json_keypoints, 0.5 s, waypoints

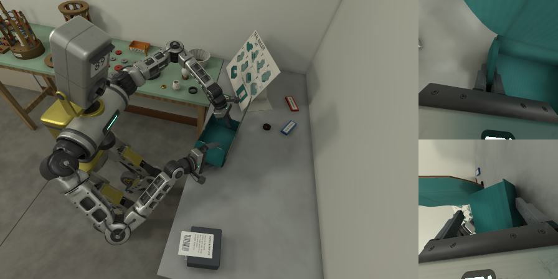R 513 69 88, 61 73 -31, -5 -35 -94, 110. L 544 317 40, 49 -6 -87, -14 -99 0, 9. Base. Camera 571 -484 907, -10 61 -79, 97 24 7
{"right": {"points": [440.8, -19.0, 125.0, 516.9, 91.7, 148.9, 509.9, 46.4, 27.2]}, "left": {"points": [485.5, 324.9, 143.8, 542.4, 302.9, 39.5, 546.4, 331.4, 39.6]}, "base": [0.0, 0.0, 0.000]}

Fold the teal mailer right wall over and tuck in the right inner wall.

{"right": {"points": [441.8, -11.1, 123.2, 517.3, 99.7, 148.3, 511.0, 55.6, 26.4]}, "left": {"points": [485.5, 321.7, 143.8, 542.5, 301.5, 39.4, 546.3, 326.5, 39.7]}, "base": [0.0, -0.1, 0.000]}
